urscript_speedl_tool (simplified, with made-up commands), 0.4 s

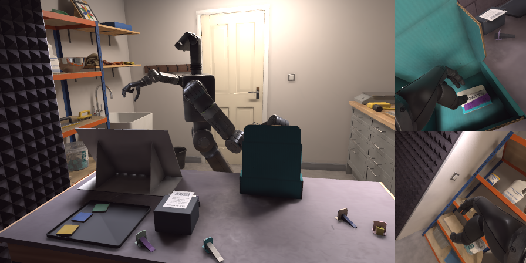R -463 211 1850, -40 91 -13, -86 -42 -29, 57, tips 15 10 124, 24 83 126, 7 83 125, -10 40 67, -21 39 59. L 254 454 1033, -19 98 4, 23 0 97, 24, tips 15 -27 125, 24 -66 126, 7 -67 125, -10 -41 66, -22 -40 58. Base. Camera 1414, -1 24 97, 100 4 0

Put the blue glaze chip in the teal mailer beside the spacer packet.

right: speedl(in_tool([0.000, 0.000, 0.000, 0.00, 0.00, 0.00]), a=5)
right: rq_move(102)
right: set_thumb([0.000, 0.000, 0.000])
right: set_index([0.000, 0.000, 0.000])
right: set_middle([0.000, 0.000, 0.000])
right: set_ring([0.000, 0.000, 0.000])
right: set_little([0.000, 0.000, 0.000])
left: speedl(in_tool([0.022, 0.002, -0.106, 0.00, 0.00, 0.00]), a=5)
left: rq_move(190)
left: set_thumb([0.000, 0.000, 0.000])
left: set_index([0.000, 0.000, 0.000])
left: set_middle([0.000, 0.000, 0.000])
left: set_ring([0.000, 0.003, 0.002])
left: set_little([0.002, 0.003, 0.004])
set_base([0.000, 0.000, 0.000])
